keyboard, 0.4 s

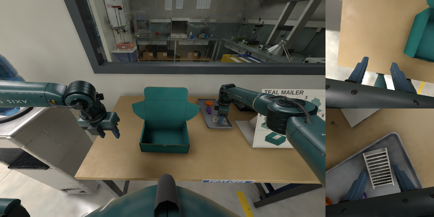R 366 501 495, 10 99 -4, -30 0 -95, 59. L -213 363 267, 0 99 14, 100 1 -3, 50. Base. Head 2 40. Camera 525, 0 64 77, 100 0 0

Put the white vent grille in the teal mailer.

R> d1 x8
